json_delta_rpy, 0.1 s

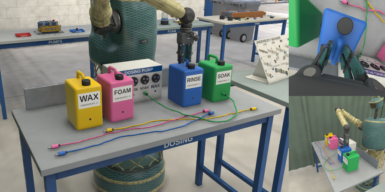R 578 29 247, 0 0 -100, -5 -100 0, 32. Base. Camera 2029 -1114 719, -80 49 -35, 52 85 1

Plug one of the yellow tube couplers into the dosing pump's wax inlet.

{"arm": {"position": {"x": 5.9, "y": 2.0, "z": 12.4}, "rotation": {"roll": 0.0, "pitch": 0.0, "yaw": -1.1}, "grip": 0.50}}
